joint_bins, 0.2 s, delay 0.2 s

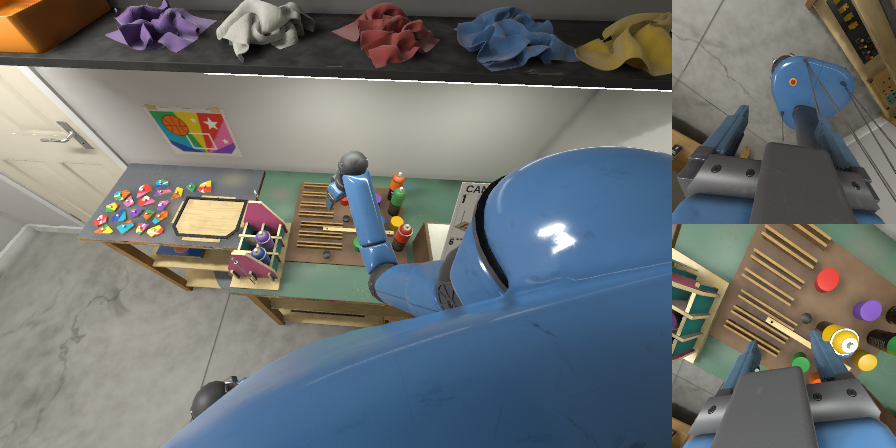R joints 11 14 106 6 -105 -19, 550 -284 1063, 27 5 -96, 17 -98 0, 70. L joints 3 -42 122 0 -80 0, 171 220 885, 0 0 -100, 5 -100 0, 94. Torso joints 829. Base. Head -28 58. Camera 91 -32 1741, 47 -25 -85, -47 -88 0

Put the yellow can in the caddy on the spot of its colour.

145 132 119 132 131 109 191 129 128 128 128 128 127 255 128 128 128 128 128 128
